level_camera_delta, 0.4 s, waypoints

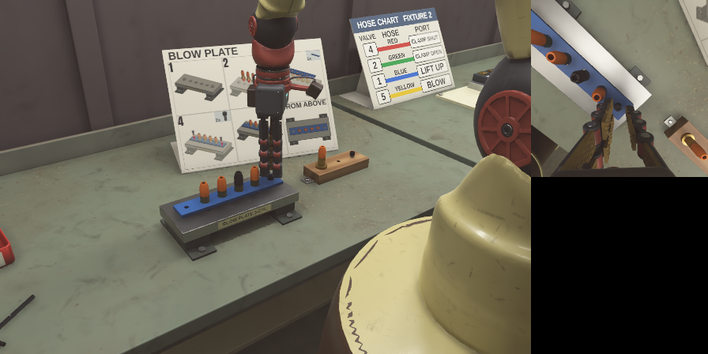R 15 432 827, 0 100 0, 17 0 98, 19. Base. Camera 1392, 0 49 87, 100 0 0

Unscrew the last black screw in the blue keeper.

R501500500501610500500
